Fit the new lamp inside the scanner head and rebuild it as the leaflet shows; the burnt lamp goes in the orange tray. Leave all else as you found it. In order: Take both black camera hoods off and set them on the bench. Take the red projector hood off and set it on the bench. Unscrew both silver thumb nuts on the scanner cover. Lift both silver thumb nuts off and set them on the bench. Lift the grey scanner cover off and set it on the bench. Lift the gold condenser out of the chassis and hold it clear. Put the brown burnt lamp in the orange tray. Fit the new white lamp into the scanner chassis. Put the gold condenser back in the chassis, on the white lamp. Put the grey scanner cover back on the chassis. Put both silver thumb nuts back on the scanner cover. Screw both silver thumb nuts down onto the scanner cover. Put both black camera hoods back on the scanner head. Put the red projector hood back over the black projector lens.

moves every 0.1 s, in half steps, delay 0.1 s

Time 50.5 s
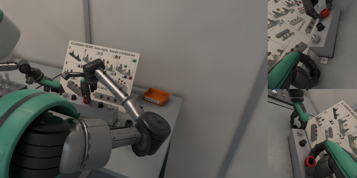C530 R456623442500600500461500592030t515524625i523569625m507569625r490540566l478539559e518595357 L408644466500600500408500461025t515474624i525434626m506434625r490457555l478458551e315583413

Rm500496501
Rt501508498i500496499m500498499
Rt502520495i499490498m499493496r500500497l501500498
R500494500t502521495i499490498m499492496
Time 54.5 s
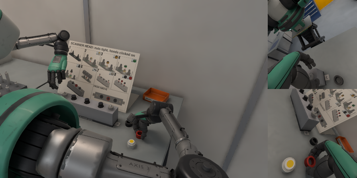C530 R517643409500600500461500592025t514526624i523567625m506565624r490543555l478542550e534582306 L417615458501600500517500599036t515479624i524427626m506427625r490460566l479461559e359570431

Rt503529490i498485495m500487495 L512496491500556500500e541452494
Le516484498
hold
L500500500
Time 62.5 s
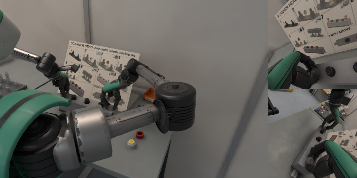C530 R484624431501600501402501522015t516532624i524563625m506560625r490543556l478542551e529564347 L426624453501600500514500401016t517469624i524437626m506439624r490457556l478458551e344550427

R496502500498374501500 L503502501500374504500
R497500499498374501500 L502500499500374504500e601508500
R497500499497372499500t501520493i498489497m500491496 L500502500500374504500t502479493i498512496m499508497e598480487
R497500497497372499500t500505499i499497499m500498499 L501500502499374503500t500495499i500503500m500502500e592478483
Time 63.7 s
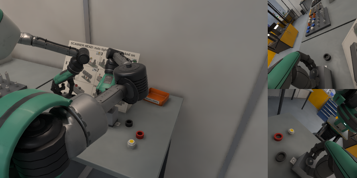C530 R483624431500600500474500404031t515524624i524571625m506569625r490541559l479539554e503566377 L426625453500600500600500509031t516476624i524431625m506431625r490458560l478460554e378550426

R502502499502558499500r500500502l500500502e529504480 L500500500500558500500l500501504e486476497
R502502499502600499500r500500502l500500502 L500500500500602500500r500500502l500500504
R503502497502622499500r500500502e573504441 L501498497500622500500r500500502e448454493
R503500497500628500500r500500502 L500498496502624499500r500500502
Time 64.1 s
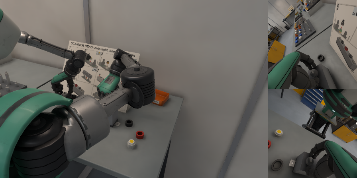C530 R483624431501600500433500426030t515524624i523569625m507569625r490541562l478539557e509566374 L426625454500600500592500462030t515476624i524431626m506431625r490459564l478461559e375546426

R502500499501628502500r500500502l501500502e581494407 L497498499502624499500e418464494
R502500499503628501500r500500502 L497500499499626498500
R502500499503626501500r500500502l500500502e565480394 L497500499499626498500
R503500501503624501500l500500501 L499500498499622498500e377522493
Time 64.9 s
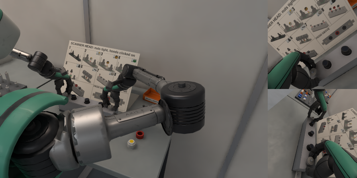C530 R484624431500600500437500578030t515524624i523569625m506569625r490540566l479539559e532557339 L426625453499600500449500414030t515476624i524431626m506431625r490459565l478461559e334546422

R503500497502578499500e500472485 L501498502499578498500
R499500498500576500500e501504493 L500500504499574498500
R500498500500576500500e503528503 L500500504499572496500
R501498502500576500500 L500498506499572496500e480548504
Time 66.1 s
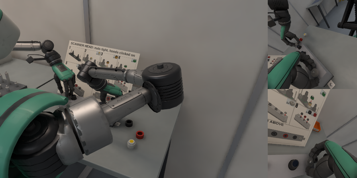C530 R484624430499600501589500546030t515524624i523569625m506569625r490540566l479539559e523556357 L426624454500600500426500567029t515476624i524431626m506432625r490459565l478461559e339566427

R497500497497626499500e418472576 L502500499503626501500m500499500
R497498497497626499500t500502500i500498500m500497500e410452566 L502500499503626501500t500498500i500503500m500503500
R497494499497628499500t500504500i500496500m500495500e414456554 L500498500503626501500t500495500i500505500m500505500
R497496499497620499500t500504500m500495500e430480541 L499498498501618504500i500506500m500505500
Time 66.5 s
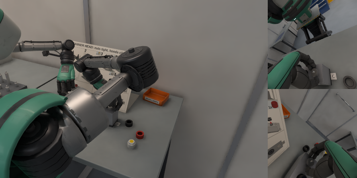C530 R484624430500600501587500451026t515526624i523567625m506567625r490540566l479539559e503550375 L426625453502600500516500599025t516473624i524433626m506434625r490459565l478461559e367567430

R496496500498576501500t500504500i500496500m500495500 L500498500501576504500t499496500i500506500m500505500
Rt500499500i500496500m500495500e483492507 Lt499501500i500506500m500505500
R499500496498500501500i500496500m500495500 L498500501503500503500i500501500m500505500
R498498501500494500500i500501500m500494500 Lt500494499i499504499m500501499
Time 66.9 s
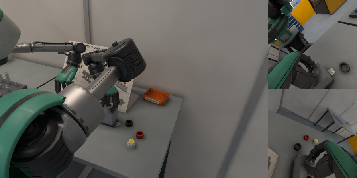C530 R483624430500600500567500426021t515526624i524563625m506561626r490540566l479539559e498549378 L426625453500600499547500588020t515473625i524437626m506439626r490459565l478461559e373567430

R499498503500494500500t500505499i500499500m500498499 L499500503503494501500t501485496i499508497m500504497r500500498l501500498
R498500501500486500500t501514497i499495499m499495497r500501498l500500498 L499500503501486502500t502479493i498512496m500509495r500500497
R500500500500448500500t502521494i499490497m499491495r500500497l501500497 L498500501500446500500t502483495i498511496m500508496l501499497e470502506
R502500499498406501500t501514497i499494498m500493497r500500497 L498498501500404500500t503487496i498509497m499506497r500500497
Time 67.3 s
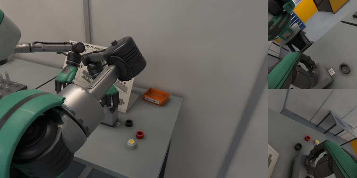C530 R483624430500600500578500437017t515529624i524562625m506560625r490540564l479539558e498547377 L427625453500600500532500595016t513469624i524437626m507439625r490459563l479460557e371567430

R502498499498382501500i499494498r500500497l501501497 L498498501500380500500t504485496i498510497m499507497r500500497l501500498e405502506
R502500499498376501500t501516496i499494498m500493497r500500497e556474447 L498498501500376500500t505483495i498511497m499508497l500500498
R504500499500376500500t501518494i499492497m499492496r500500497l500500498 L498498501500374500500t505480494i498512496m500509497r500500497l500500498
R504500499500376500500t501520493i499491497m499491495r500500497l500500498e567482426 L498498501499374498500l500500498e373492480
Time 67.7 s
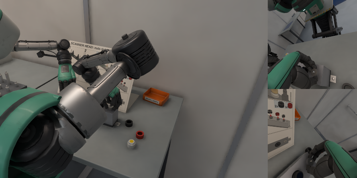C530 R484624430500600500600500507017t516529624i524562625m506560625r490540561l479540555e505542370 L426625454499600501460499592016t513470624i524438626m506439624r490459560l479460555e357567431

R504500499498376501500m500491496l500500498e578504415 L497498499499374498500r500499497l500499498
R504500499498380501500r500501498l500501498 L497498499499376498500l500499498
R504502499501392502500t500519494i498491497r500501498e572538411 L499498498499388498500e419468465
R504502499501404502500 L499498496499402498500t506481494r500499499l500499499
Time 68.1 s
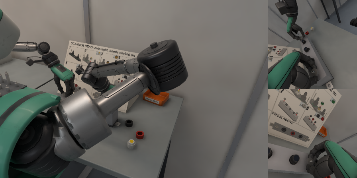C530 R484624430500600499560501580016t516530624i524562625m506560625r490541558l479540552e520542354 L426625454498600500404498529016t513469624i524438626m506440625r490459557l478459552e334564426

R504502499499412503500r500501499l500501499 L499498496499410498500e463454476
R504502499498418501500 L499500496499416498500
R504502499499422503500 L500500494500422500500
R504504499499426503500r499501499e511512478 L500500494500426500500e497496497
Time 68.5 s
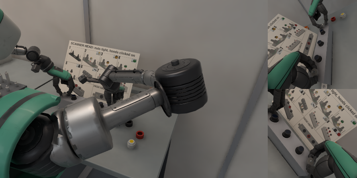C530 R484624431501600499502501600016t516530624i524563625m506560625r490542557l478541551e529547341 L426625454500600499405499468016t514469624i524437626m506440625r490458556l478458551e326556421

R502502499499426503500e511522485 L500500494500424500500e500530504
R500502500501426502500e514550492 L500500496500424500500e509542512
R500502500499426503500e514568499 L500500496501424502500
R502502499499422503500 L502500495501420502500
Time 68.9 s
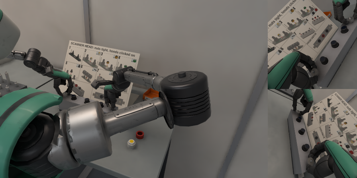C530 R484624431501600501452500587016t516530624i524562625m506560625r490542556l478542551e531552337 L426625454500600499434499425016t514469624i524437626m506440625r490458556l478458551e326559421

R502504499497414503500 L502500495501412502500
R500504500496404501500 L502502495500404500500
R500502500496392501500 L503502497501392502500
R497502499497382503500e456526591 L503500497499382503500e612494526
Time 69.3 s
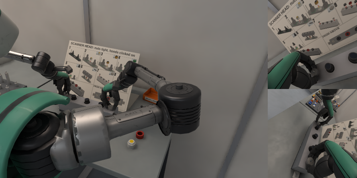C530 R484624431501600500406501533016t516530624i524563625m506560625r490542556l478542551e529564347 L426625454501600500501499400016t514469624i524437626m506440625r490458556l478458551e341559428

R497502499497378503500 L504500499499376503500
R497500499496376501500e430510601 L504500499499374503500e615484508
R497500499497374499500 L504502499500374504500t506480493i497513496m500507497r499499499e616460495
R497500499497374499500t499514496i499492498m500493498 L504500499500376504500t505485495i498510497m500505498r500499499e611440481
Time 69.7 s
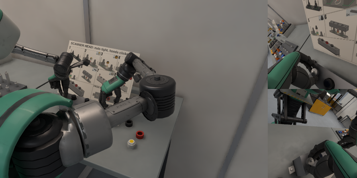C530 R484624431500600501414500449016t515530624i524562625m506560625r490542556l478542551e517567366 L426625453501600499577499436016t514470624i524438626m506440625r490458556l478458551e364555429

R497500499497376499500t500505499i500497499m500498499 L504500500501374504500t502495499i500503499m500502499r501500500e594460477
R497498499496384500500t500499500i500501500m500501500 L503500501501382502500t499500500i501500500m500499500r500501501e568494486
R497498499497424497500i500502500m500501500 L503498501500422500500t500501500i500499500m500499500
R497500499497468497500t500499500i499502500m500502500 Lt501502500i499498500m500499500
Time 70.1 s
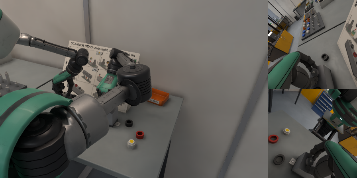C530 R483624430499600500471500404020t516528624i524564625m506562626r490542556l478542551e504566377 L426625453500600500600500506019t513472624i525436626m506438625r490458557l478458551e378552427

Rt500499500i500502500m500503500 Lt501502500i499497500m500498500
Rt500496500i500504500m500506500r500499501l500499501 Lt501505500i500494500m500494500r500500501l500501501
Rt499496500m500506500r500497503l500499504 Lt501504500i500496500m500493500r500501504l500500503
R500500500r500499506l500499503 Lt501502500r500501503l500501504
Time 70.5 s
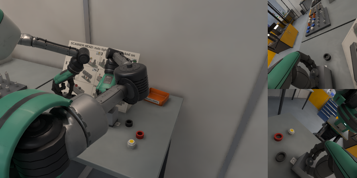C530 R483624430500600500474500403026t516525624i524567625m506566626r490541557l478541552e504566377 L426624453500600500600500509028t514475624i524432626m506434625r490458557l478459552e378552427

Rt499500500r500499505l501499505 Lm500498500r500501506l501503504
R500500500500526500500l501499504 L500500500500526500500l501502504
R502500499502574499500r500500502l501499504e535506475 L500500500500572500500r500500504l501501503
R504502499502610499500r500500502l500500502 L499500498500610500500r500500502
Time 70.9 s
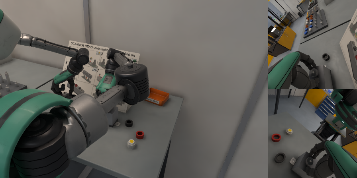C530 R483624431500600500463500407029t515524624i524569625m506569626r490540563l478539558e504566377 L426625454500600500600500496031t515476624i524431626m506430625r490460564l479461557e377551427

R504500499501624502500r500500502e576500431 L499498496502624499500r500500502l500500502e441456498
R504502499501626502500r500500502 L497500497502626499500
R503498501502628499500l501500501 L497498499500624500500e413466494
R502500499502628499500e574490395 L497500499500624500500
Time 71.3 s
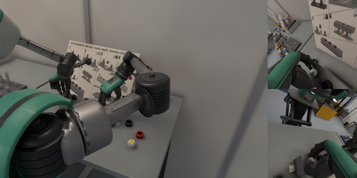C530 R484624431501600499402501478029t515525624i524569625m506569626r490540565l478539559e522566360 L426625453500600500553500415031t515476624i524431626m506430625r490460566l478461560e362542426

R502500499503628501500 L497500499499624498500
R501498502503620503500e545476409 L499498498499618498500
R497500499503606501500m499502500e529464426 L498500501499606498500e389532486
R499498498503596501500m500501500 L499500503501596497500
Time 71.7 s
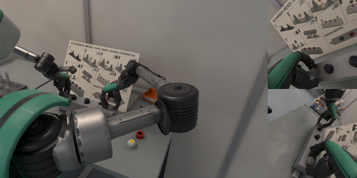C530 R484624431500600499414501551029t515525624i524569625m506569625r490540566l479539560e530564346 L426624453499600500482500402031t515476624i524431626m506430625r490460566l478461560e346542424

R501498497503588501500e508456460 L497500503500588496500
R501500497502582499500 L499498503499580496500
R501498497502578499500e499482487 L499498503499576498500
R499500498500576500500e504510494 L499500503499574498500
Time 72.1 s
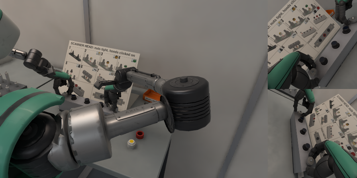C530 R484624431500600500458500591029t515525624i524569625m506570625r490540566l479539560e532555337 L426624453499600500429499430031t515476624i524431626m506430625r490460566l478461560e331547421

R500500500500576500500 L500500504499572498500
R501498502502574499500e498502512 L502496506499572496500e485552506
R498498501501576497500 L500498504499574498500e489572511
R497498499499582498500 L497500503499580498500
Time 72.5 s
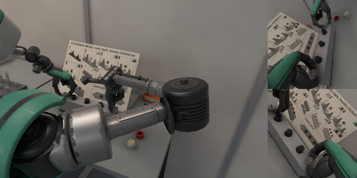C530 R485624430499600500516500599029t515525624i524569625m506570625r490540566l479539560e531556340 L426624453499600500402499481031t515476624i524431626m506430625r490460566l478461560e326556421

R498498501499586498500 L499500503499586498500
R500500500499594498500e461490576 L501500502499594498500
R500500500499610498500 L503500501500608500500
R497500499499622498500e436498599 L503500501500620500500e600522535
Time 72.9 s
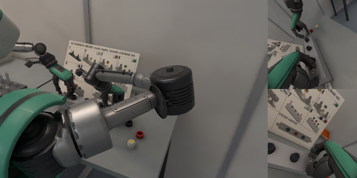C530 R484624430499600500566500575029t515525624i524569625m506570625r490540566l479539560e527555349 L426624454500600500407500536031t515476624i524431626m506430625r490460566l478461560e331563424

R496500500499626498500 L502500499500626500500
R496500500497626499500e424502584 L502502499500628500500e625506521
R497500497497626499500e417474572 L502500499501628502500
R497498497497626499500t500505500i500496500m500495500e414460560 L501498497501626502500t500496500i500506499m500504500
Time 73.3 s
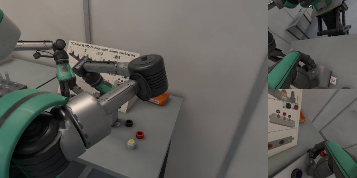C530 R484624430499600501599501487029t515525624i524569625m506570625r490540566l479539560e510553371 L426625454501600500479500598031t515476624i524431626m506430625r490460566l478461560e358567431

R497496497497626499500e421468549 L501500497503626503500t500495500i500507499m500505500
R497496499497608499500t500505500i500495500m500495500e441486535 L500500500503606503500i500506500m500505500
R498496501498562501500t501500500i500495500m500495500 L500498500501560504500t500496500i500504500m500505500
R498496501498518501500i500495500m500495500 L498498501501518504500t500501500i499499500m500505500
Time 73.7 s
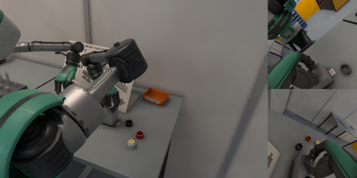C530 R483624430500600500569500427021t514528625i524564625m506564625r490540566l479539560e499549377 L426625453501600499544500590021t515472624i524436626m506436625r490460566l478461560e372566430

R497498499i499495500m500497500 Lm500505500
R497498499500494500500t501509498i499498499m500497498l500500499 L500498500503494501500t500497499i499503499m500501499
R497500499500494500500t501517496i498495498m500494497r500501498l500500497 L501498502501492502500t501489498i500507499m500503498r500500498l501500498
R498500501500476500500t501524492i498491496m499491495r500500497 L499500503500476500500t501488498i500507499m500504498r500500497
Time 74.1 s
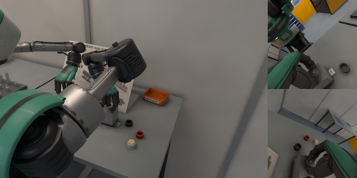C530 R483624430500600500568500427018t515528624i524562626m506561625r490540566l479539559e498549378 L426624453500600500545500589020t515472624i523436625m506438625r490460566l478461560e373566430

R502498499498434501500t501522493i498490496m499491496r500500497l501500497 L498500501500434500500t501489497i499508498m500506498r500500497l501500497
R503498497499396503500i499488496m499490496r500500497l501501498 L498500501500396500500t501487496i498509497m499507497r500500497e423504507
R503498497498378501500r500500497l501501498 L498500501500378500500t502485496i498510497m499508497r500500497l501500497
R503498497500376500500i498489497r500500497l500500498 L498498501500374500500t503483495i498510497m499509496r500500497
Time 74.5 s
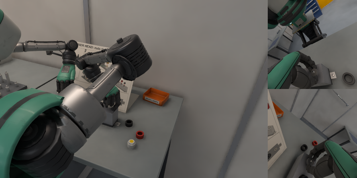C530 R483624430499600500595501470016t515530624i524562625m505561625r490540562l479540556e501546375 L426625454500600500496500600017t514470624i524438626m506439625r490460562l479461556e366567431

R504500499500376500500 L498498501500374500500t504481494i498511496r500500497l500500498e376494487
R504500499498376501500t500522493r500501497l500500498 L498498501500374500500t504480493i498512496m500510496r500499497l500500498
R504500499498376501500 L497498499499374498500l500500498e383478467
R506502498500380500500e582530405 L499498498499378498500r500499498l500499498
